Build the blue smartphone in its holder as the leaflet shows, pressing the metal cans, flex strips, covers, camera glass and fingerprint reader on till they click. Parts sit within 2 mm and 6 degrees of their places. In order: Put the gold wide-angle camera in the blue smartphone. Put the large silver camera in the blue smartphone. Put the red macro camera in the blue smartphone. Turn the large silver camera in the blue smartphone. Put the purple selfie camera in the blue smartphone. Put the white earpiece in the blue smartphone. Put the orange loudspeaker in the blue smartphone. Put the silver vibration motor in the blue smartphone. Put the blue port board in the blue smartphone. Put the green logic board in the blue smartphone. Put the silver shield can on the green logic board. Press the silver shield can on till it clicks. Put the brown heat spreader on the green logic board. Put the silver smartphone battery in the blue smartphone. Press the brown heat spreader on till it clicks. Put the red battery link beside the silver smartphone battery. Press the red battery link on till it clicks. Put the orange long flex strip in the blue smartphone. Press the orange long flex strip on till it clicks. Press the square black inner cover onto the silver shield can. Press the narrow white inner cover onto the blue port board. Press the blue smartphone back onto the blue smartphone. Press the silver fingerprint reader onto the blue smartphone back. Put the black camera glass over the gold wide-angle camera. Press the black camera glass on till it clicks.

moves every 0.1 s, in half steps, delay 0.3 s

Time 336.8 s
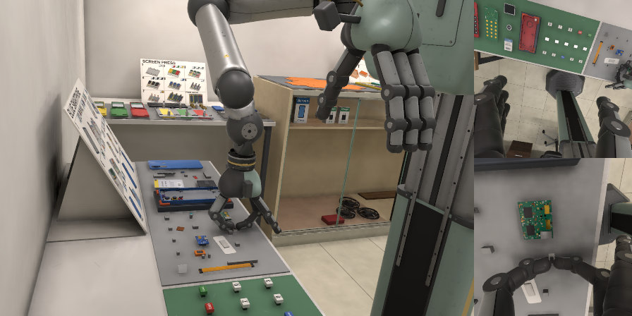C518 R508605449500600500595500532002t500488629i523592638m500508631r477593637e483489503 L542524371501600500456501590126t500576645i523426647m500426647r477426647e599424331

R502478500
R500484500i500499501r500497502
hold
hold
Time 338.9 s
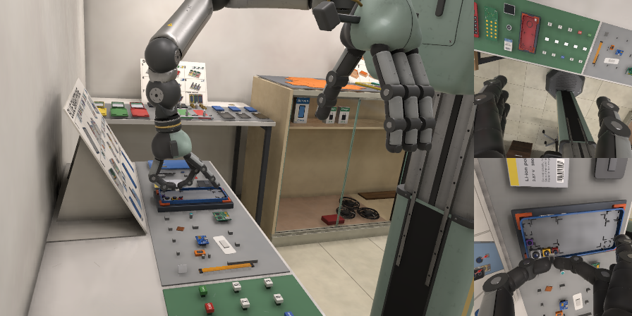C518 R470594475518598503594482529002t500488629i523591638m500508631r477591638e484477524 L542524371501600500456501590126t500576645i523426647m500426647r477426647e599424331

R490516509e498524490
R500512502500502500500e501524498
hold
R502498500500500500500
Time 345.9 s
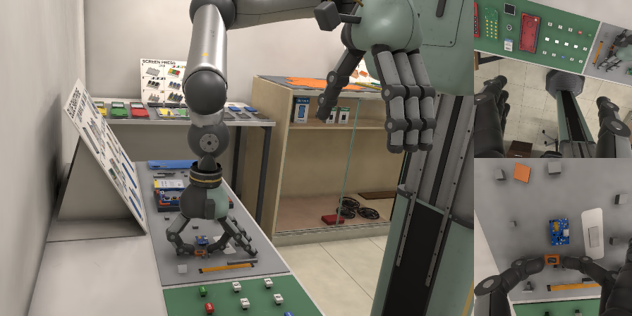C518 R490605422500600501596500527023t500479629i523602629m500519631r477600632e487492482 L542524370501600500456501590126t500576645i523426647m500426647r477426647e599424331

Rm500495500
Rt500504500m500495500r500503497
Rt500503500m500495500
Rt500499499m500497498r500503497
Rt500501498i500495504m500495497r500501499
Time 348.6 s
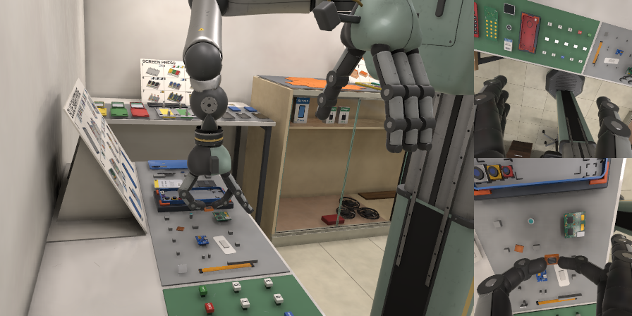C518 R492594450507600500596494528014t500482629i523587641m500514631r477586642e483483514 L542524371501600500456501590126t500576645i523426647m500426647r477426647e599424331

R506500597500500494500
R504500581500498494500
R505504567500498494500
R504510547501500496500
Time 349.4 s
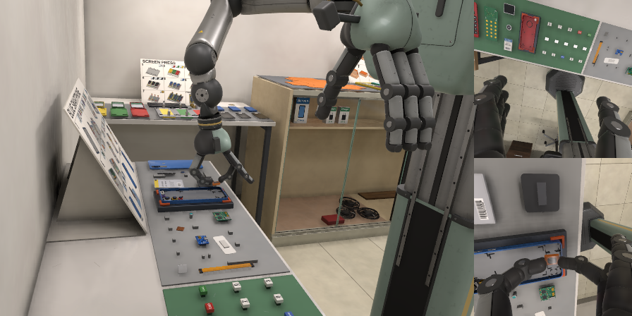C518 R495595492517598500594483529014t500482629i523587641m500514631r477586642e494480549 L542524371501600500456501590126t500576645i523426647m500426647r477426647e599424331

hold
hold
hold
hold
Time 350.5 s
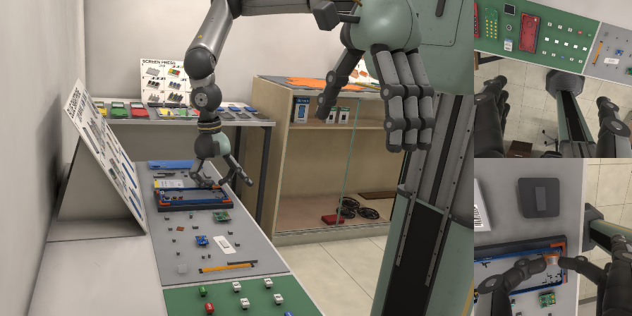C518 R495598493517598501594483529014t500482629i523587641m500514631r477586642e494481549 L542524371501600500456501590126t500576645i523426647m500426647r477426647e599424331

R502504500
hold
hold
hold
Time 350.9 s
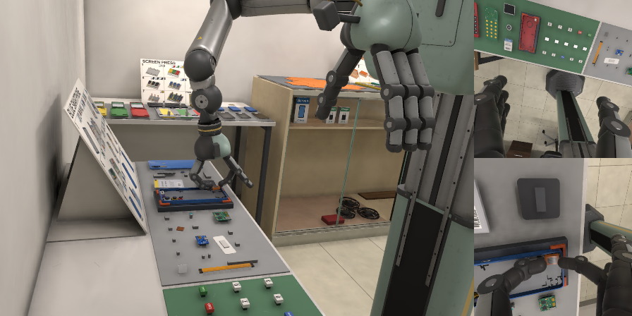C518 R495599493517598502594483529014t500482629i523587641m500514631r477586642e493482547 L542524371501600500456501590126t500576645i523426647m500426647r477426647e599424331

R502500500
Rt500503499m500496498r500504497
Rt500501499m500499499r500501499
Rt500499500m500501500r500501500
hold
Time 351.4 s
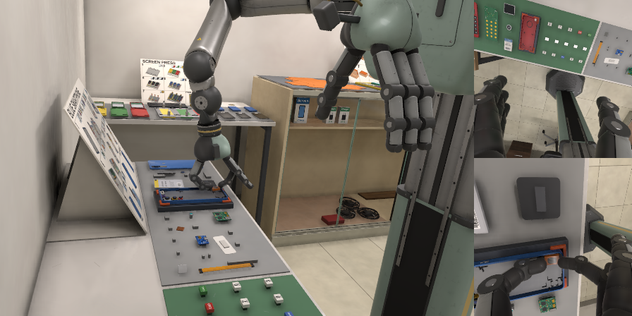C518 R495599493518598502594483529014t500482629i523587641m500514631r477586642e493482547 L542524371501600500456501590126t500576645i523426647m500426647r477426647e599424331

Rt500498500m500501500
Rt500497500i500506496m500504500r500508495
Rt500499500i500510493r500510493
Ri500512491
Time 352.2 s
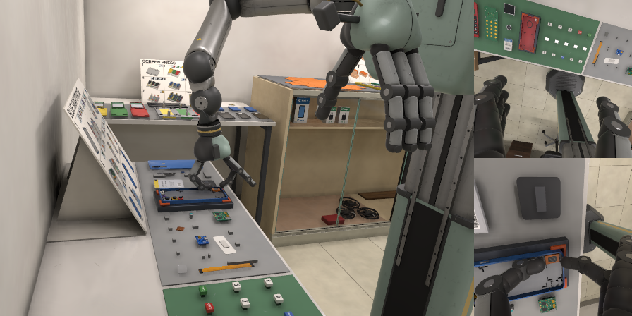C518 R495599493518598502594483529020t500480629i523597634m500518631r477594636e493482547 L542524371501600500456501590126t500576645i523426647m500426647r477426647e599424331

hold
Rr500504497
R502494500
R502488500
R502488500r500501499
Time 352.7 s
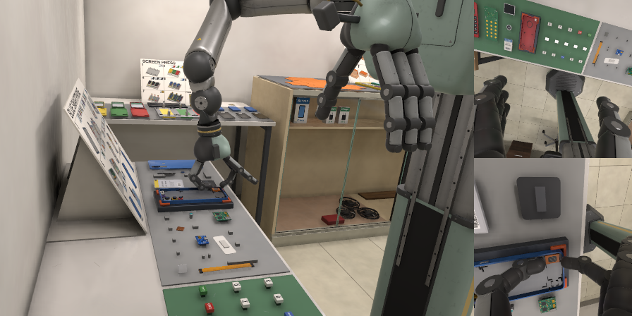C518 R495599493518598502594483529020t500481629i523599633m500518631r477600631e493482547 L542524371501600500456501590126t500576645i523426647m500426647r477426647e599424331

R504490499
hold
hold
hold
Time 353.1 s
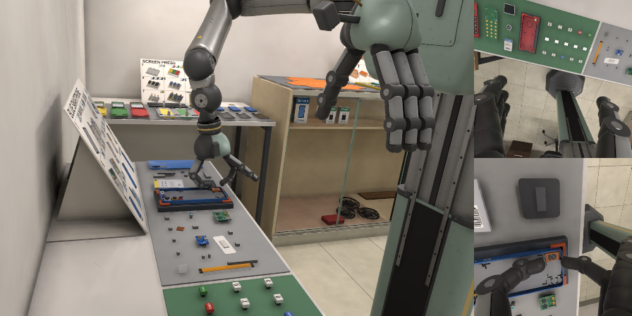C518 R495598493517598502594483529020t500481629i523599633m500518631r477603629e493481548 L542524371501600500456501590126t500576645i523426647m500426647r477426647e599424331

R500488494t500503500m500496500
R496480483499500502500t500502499i500503497m500497498r500499501
R487482458500502506500t500501500i500504496m500498500r500499500e481490466
R479490433501504510500m500499499
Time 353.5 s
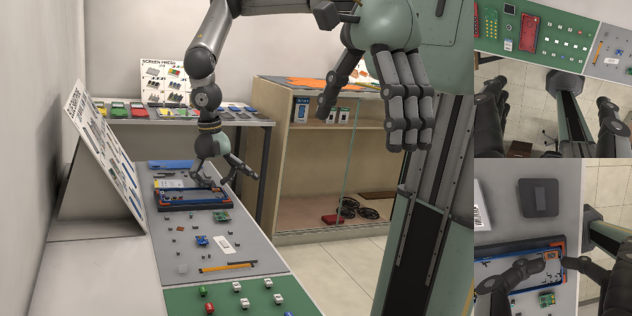C518 R495597492518598502594483529019t500481629i523599633m500518631r477603629e493481548 L542524371501600500456501590126t500576645i523426647m500426647r477426647e599424331

R470496415500504515500t500501500i500503497m500496499r500498502
R468498407500504515500t500500501i500504496m500499500r500501499
R472498414500504515500t500501500m500499500r500501500
R476500423499504513500t500503499i500503497m500497499r500497502
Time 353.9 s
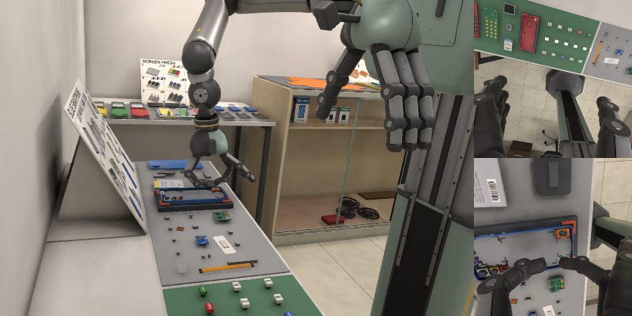C518 R491594482512599501595488527015t500482629i523598633m500515630r477601630e490480541 L542524371501600500456501590126t500576645i523426647m500426647r477426647e599424331

R481508441499504511500t500502500i500507494m500501501r500501499
R487516458498502509500t500501500
R495520479i500506494
R499518494i500502498r500501499
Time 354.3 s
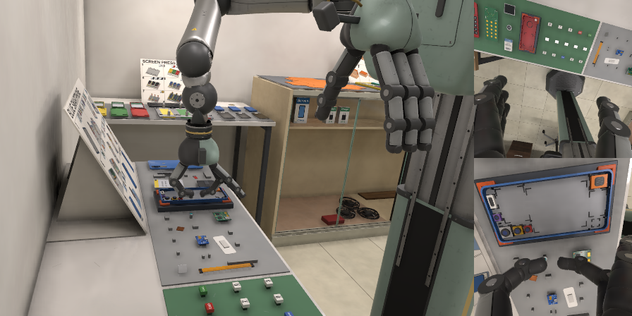C518 R484595464503600501597497524011t500483629i523597634m500513630r477601631e484481525 L542524370501600500456501590126t500576645i523426647m500426647r477426647e599424331

hold
R502502501
hold
hold
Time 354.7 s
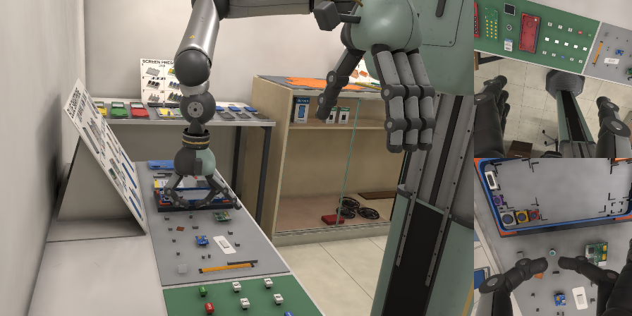C518 R482599460500600501597500524012t500484629i523603629m500514631r477602629e483484519 L542524371501600500456501590126t500576645i523426647m500426647r477426647e599424331

R502504501500502500500
R502512501500504500500e499504488
R502516501
R502514500500502500500
R502510501
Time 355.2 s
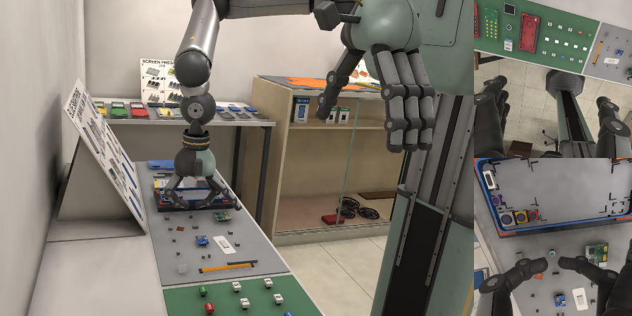C518 R482599460500600501597500524012t500484629i523603629m500514631r477602629e484485519 L542524371501600500456501590126t500576645i523426647m500426647r477426647e599424331

R502506501
hold
hold
R500498500
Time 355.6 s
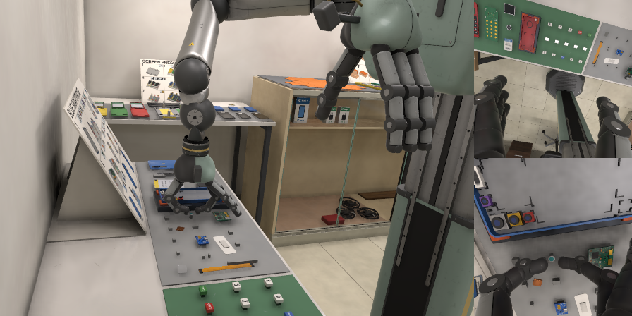C518 R482603460500600501598500522012t500484629i523603629m500514631r477602629e484486518 L542524371501600500456501590126t500576645i523426647m500426647r477426647e599424331

hold
Rt500502500m500498500
Rt500505500m500495500
hold
Rt500505500m500495500
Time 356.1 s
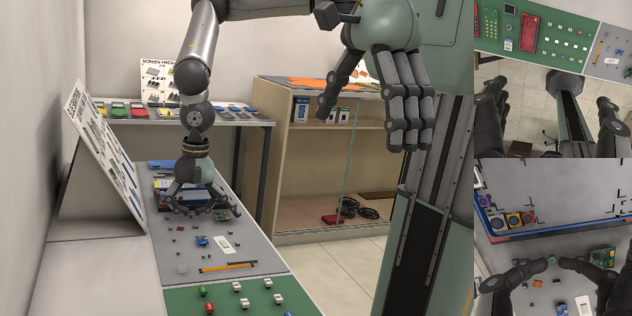C518 R482603460500600501598500522012t500484629i523603629m500514631r477602629e484486518 L542524371501600500456501590126t500576645i523426647m500426647r477426647e599424331

Rt500504500m500495500
Rt500499500m500499500
Rt500501498i500498502m500496497r500498502
Rt500502497i500494505m500494496r500495504
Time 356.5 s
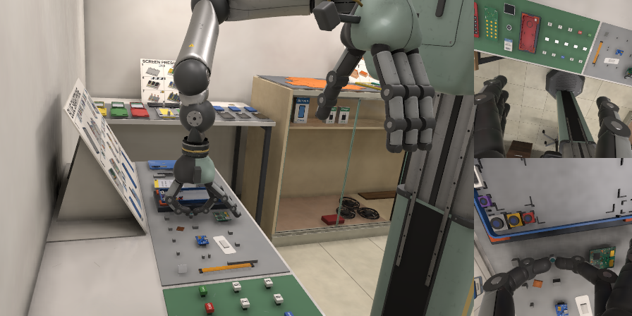C518 R482603460500600501598500522004t500488629i523603629m500510631r477602629e484486518 L542524371501600500456501590126t500576645i523426647m500426647r477426647e599424331

Rm500495497r500494505
Rt500504498i500494505m500495497r500494505
Ri500494505r500494505
Ri500494505r500493505
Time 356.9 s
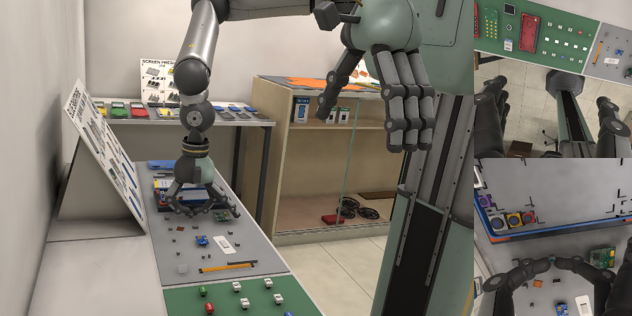C518 R482603460500600501598500522004t500488629i523600631m500509631r477600631e484486518 L542524371501600500456501590126t500576645i523426647m500426647r477426647e599424331

Ri500493505r500493504
Ri500496503r500493504
R502496501i500499501r500493504
R502486501i500499501
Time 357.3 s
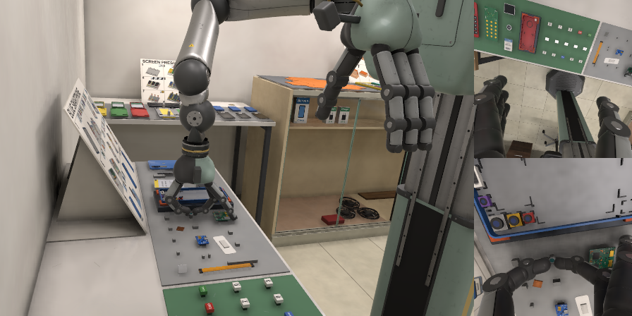C518 R482603460500600501598500522004t500488629i523594637m500509631r477593637e484486518 L542524371501600500456501590126t500576645i523426647m500426647r477426647e599424331

R502476500i500500499r500496503
R502476500r500496503
R502480500
Ri500495503
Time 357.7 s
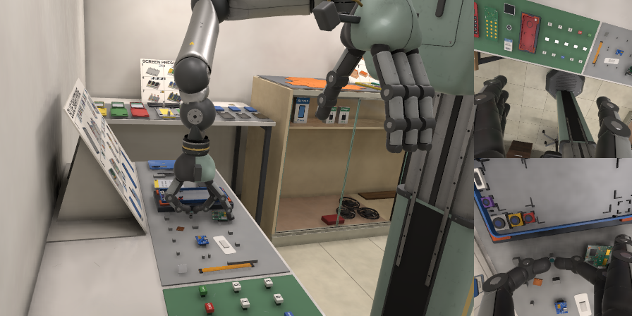C518 R482601460500600501598500522004t500488629i523591639m500509631r477586641e484486518 L542524371501600500456501590126t500576645i523426647m500426647r477426647e599424331

Ri500493504
R502498501
hold
R502496501
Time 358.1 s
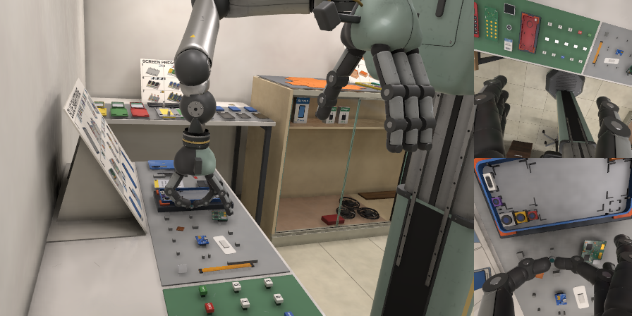C518 R482598459500600501598500522004t500488629i523589640m500509631r477583643e483484519 L542524371501600500456501590126t500576645i523426647m500426647r477426647e599424331

R505484503
R511472512499504496500
R528476536499510490500
R546488560502514483500
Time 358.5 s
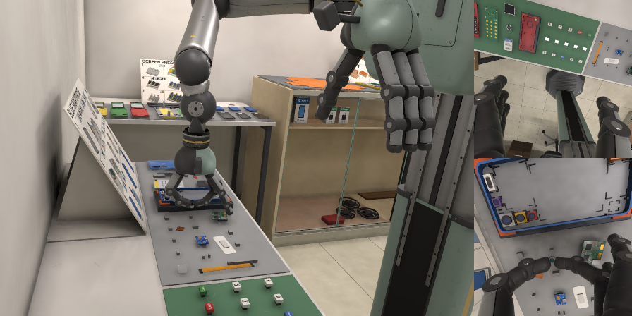C518 R483598460500600501598500522004t500488629i523584642m500509631r477583643e483484519 L542524371501600500456501590126t500576645i523426647m500426647r477426647e599424331

R555496571501518479500
R555500569501518479500
R546506559499514482500e520502553
R534510543498510486500e516504537
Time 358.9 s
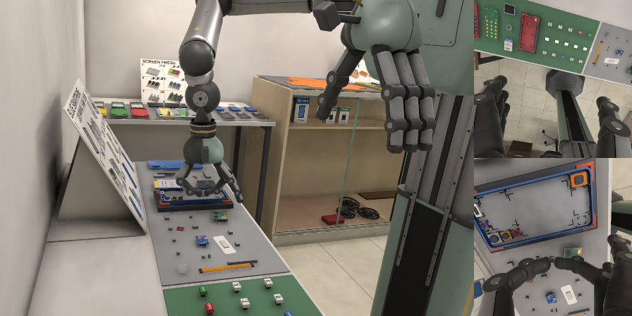C518 R490594468509600500599491514004t500488629i523583642m500509631r477583643e485482527 L542524370501600500456501590126t500576645i523426647m500426647r477426647e599424331

R520516522500506492500e505504513
R508518508e500508498
R502510500
hold
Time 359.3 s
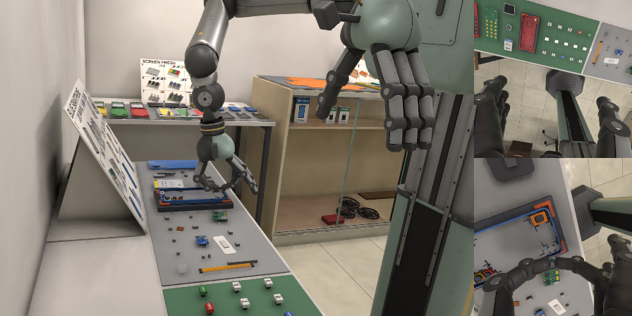C518 R499596480521598498598480504004t500488629i523583642m500509631r477583643e489482540 L542524371501600500456501590126t500576645i523426647m500426647r477426647e599423331

hold
hold
R502502501498502500500
R502506501496504499500
R502508501496504499500
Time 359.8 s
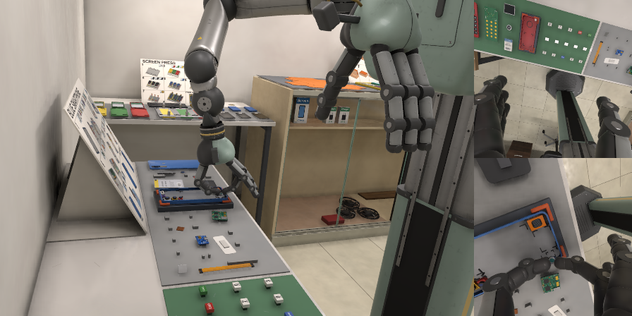C518 R499598480521598499598479504004t500488629i523583642m500509631r477583643e489484540 L542524371501600500456501590126t500576645i523426647m500426647r477426647e599424331

R500506500
hold
hold
hold
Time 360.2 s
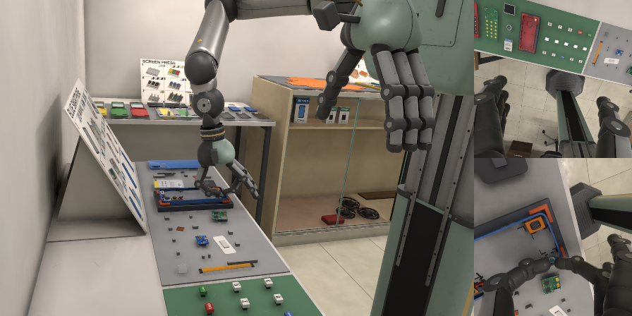C518 R499599480522598496598478502004t500488629i523583642m500509631r477583643e490484541 L542524371501600500456501590126t500576645i523426647m500426647r477426647e599424331

Rt500502499m500497499
Rt500499500m500499500
Rm500501500
hold
Rt500498500m500502500
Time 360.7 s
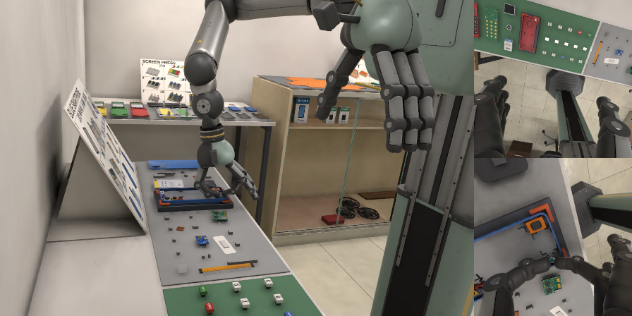C518 R499600480522598496598479502004t500488629i523583642m500509631r477583643e490485541 L542524371501600500456501590126t500576645i523426647m500426647r477426647e599424331

Ri500509495m500503500r500510494
Ri500514491m500503500r500513492
Ri500515490r500513491
Ri500511492r500510493
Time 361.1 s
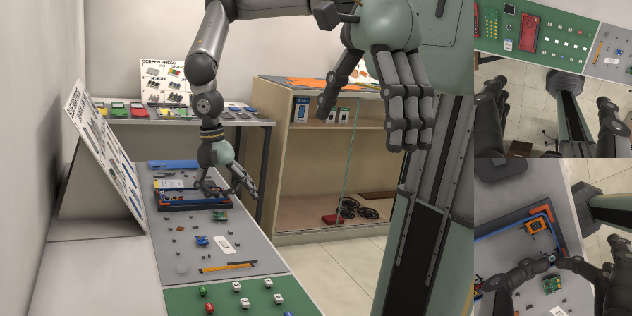C518 R499600480522598496598479502005t500487629i523583642m500510631r477583643e490485541 L542524371501600500456501590126t500576645i523426647m500426647r477426647e599424331

Ri500507494r500507494
Rr500506495
Rr500504496
Ri500504496
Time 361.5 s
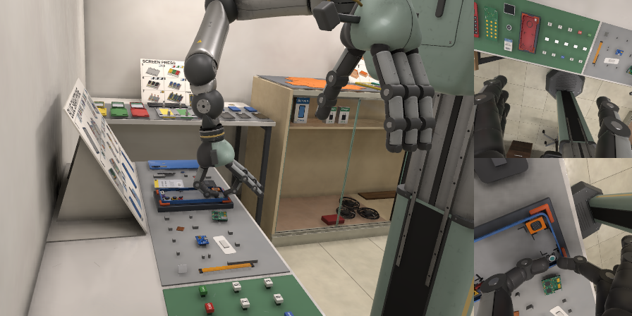C518 R499600480522598496598479502009t500486629i523598633m500513631r477596635e490485541 L542524371501600500456501590126t500576645i523426647m500426647r477426647e599424331

R502496501i500504496
R502492501i500504496r500501499
R502488500i500504496
R502488500i500504496
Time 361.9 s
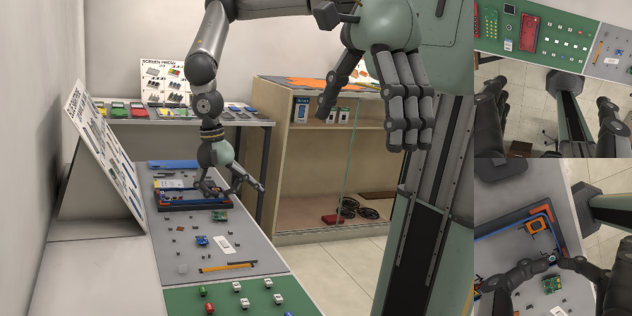C518 R499600480522598496598479502010t500485629i523598633m500513631r477601630e490485541 L542524371501600500456501590126t500576645i523426647m500426647r477426647e599424331

Ri500504496
hold
hold
R502486491499498502500t500497500m500503500
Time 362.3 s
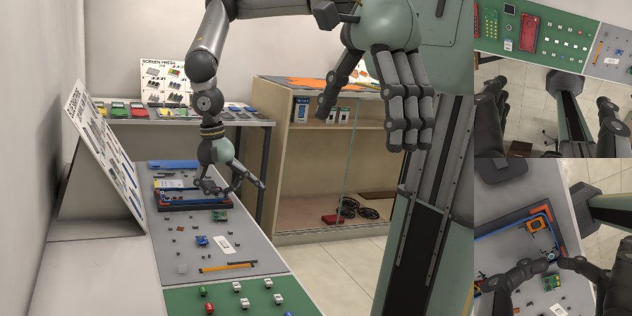C518 R499598480522598496598479502010t500485629i523598633m500513631r477602629e490484542 L542524371501600500456501590126t500576645i523426647m500426647r477426647e599424331

R501478479t500493500i500504496m500507500
R496482453501494506500t500493500m500507500
R492490428502488510500
R487494406503484514500
R487498398502484516500i500504496
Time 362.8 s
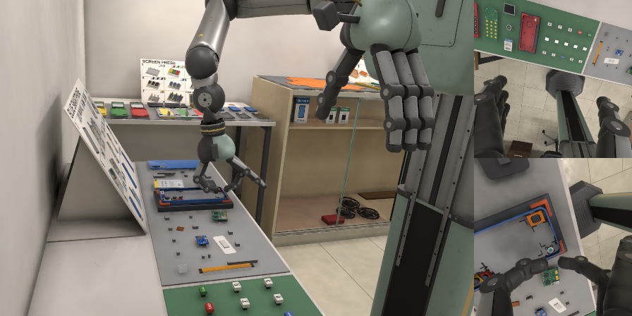C518 R499595478521598495598480503014t500483629i523598633m500515631r477602629e490483541 L542524371501600500456501590126t500576645i523426647m500426647r477426647e599424331

R487498394502484516500e479500384
R488498398502484514500e487500386
R488496406500484515500e496500394
R491498418500486515500i500504497
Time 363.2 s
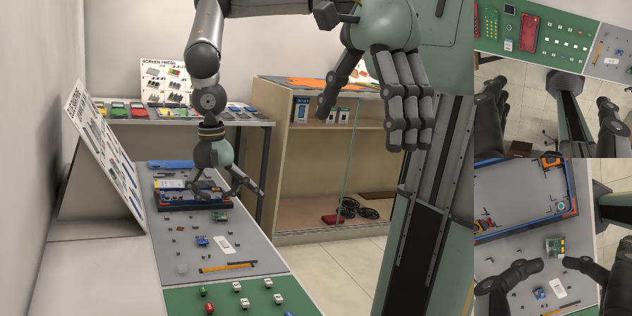C518 R495594459512599499598488513023t500479629i523597634m500520631r477602629e484484522 L542524371501600500456501590126t500576645i523426647m500426647r477426647e599424331

R491506434499490511500
R494516454500492506500
R497520478499496504500i500504496
R500516494
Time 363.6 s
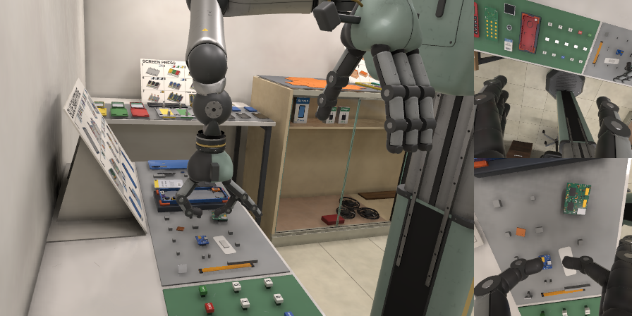C518 R492594438502600501597498524024t500478629i523597634m500520631r477602629e482484500 L542524370501600500456501590126t500576645i523426647m500426647r477426647e599424331

R501510504i500504497
hold
hold
Ri500501499
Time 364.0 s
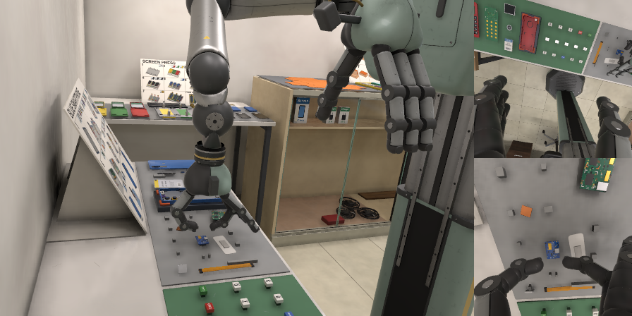C518 R491598432498600500596501528024t500478629i523599632m500520631r477602629e484486492 L542524370501600500456501590126t500576645i523426647m500426647r477426647e599424331

R502500501
R502506501
R500514502
R500518502
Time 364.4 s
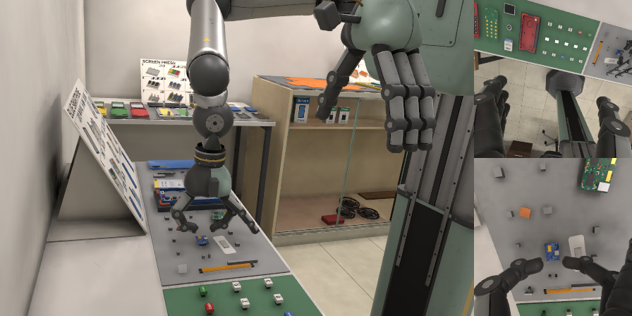C518 R491599432498600500596502528024t500478629i523603629m500520631r477602629e484487493 L542524371501600500456501590126t500576645i523426647m500426647r477426647e599424331

R500516502
R502512501
R502508501
R502504501
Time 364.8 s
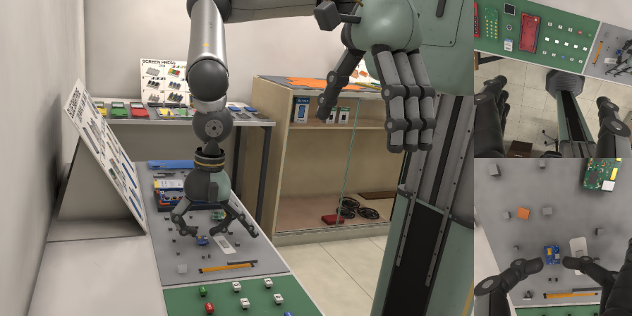C518 R491601432498600500596502528024t500478629i523602629m500520631r477602629e484488492 L542524370501600500456501590126t500576645i523426647m500426647r477426647e599424331

hold
hold
Rt500502500m500498500
Rt500505500m500495500
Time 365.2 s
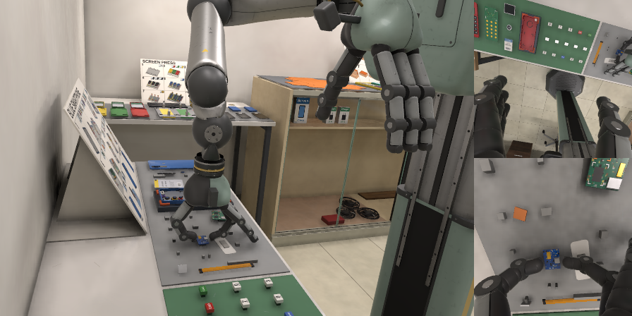C518 R491604432498600500596502528024t500478629i523602629m500520631r477602629e484490492 L542524370501600500456501590126t500576645i523426647m500426647r477426647e599424331

R502500500
Rt500504500m500495500
Rt500501500m500495500
R500498502t500500499i500499501m500497498r500499501
Rt500502498i500495504m500495497r500497503
R500496502i500494505r500494505
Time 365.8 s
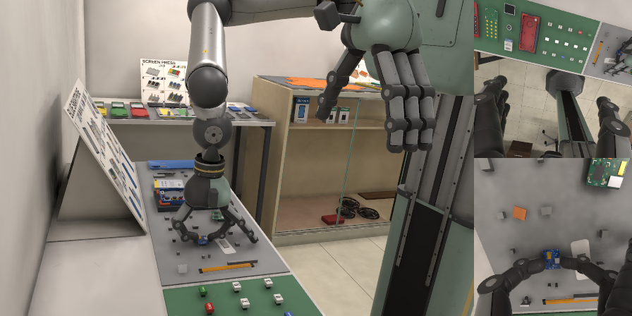C518 R491604432498600500596502528017t500482629i523602629m500516631r477602629e484490492 L542524370501600500456501590126t500576645i523426647m500426647r477426647e599424331

R502486501t500504498i500494505m500495498r500494505
R502476501i500494505r500494505
R500476502i500494505m500496499r500494505
R502482501i500493505r500493505
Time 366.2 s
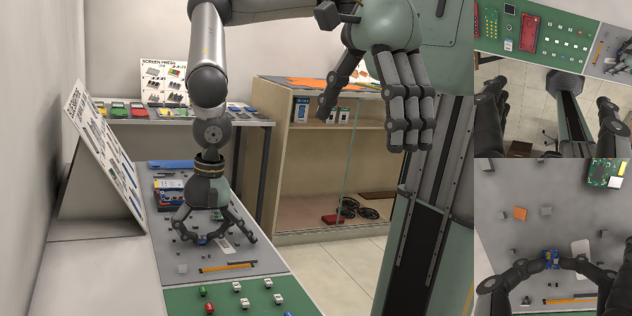C518 R491604432498600500596502528015t500481629i523599632m500514630r477600631e484490492 L542524370501600500456501590126t500576645i523426647m500426647r477426647e599424331

R502488501i500496503r500493504
Ri500499501r500494504
Ri500499500r500494503
Ri500500499r500494503
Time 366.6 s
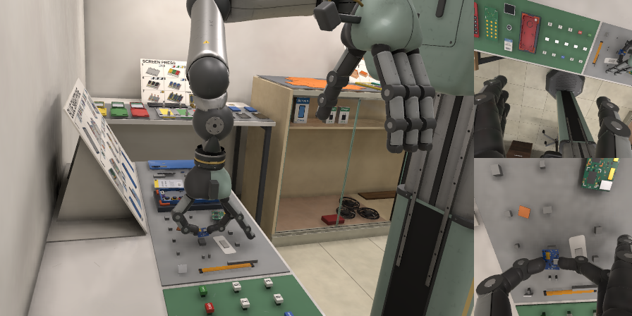C518 R491599432498600500596502528015t500481630i523592638m500514630r477593637e484487493 L542524370501600500456501590126t500576645i523426647m500426647r477426647e599424331

hold
hold
R501500504
hold
